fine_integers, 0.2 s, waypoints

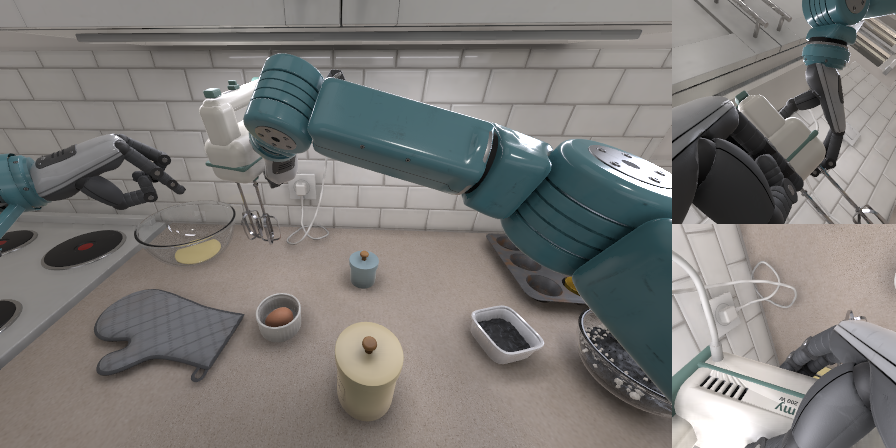R 627 126 348, 86 51 9, 15 -8 -98, 67, tips 15 9 124, 21 91 125, 4 91 125. L 517 240 311, 51 -58 -63, -33 54 -77, 0, tips 21 -44 80, 17 -48 124, 6 -43 75. Base. Head 0 31. Camera 162 0 465, 85 0 -52, 0 -100 0
62658,12584,34817,-14046,6648,-9506,6717,1533,868,12437,2105,9083,12528,382,9086,12492,51672,24023,31090,-7695,24410,-11171,0,2102,-4409,8038,1719,-4782,12450,626,-4336,7457,0,0,0,16,5482

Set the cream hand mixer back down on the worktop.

62657,12668,35050,-14026,6623,-9468,5220,2045,5257,11346,2066,5490,12009,439,6929,12125,51675,24076,31120,-7658,24512,-11218,0,2146,-4380,8108,1705,-4762,12480,617,-4326,7508,98,-5742,317,71,5496
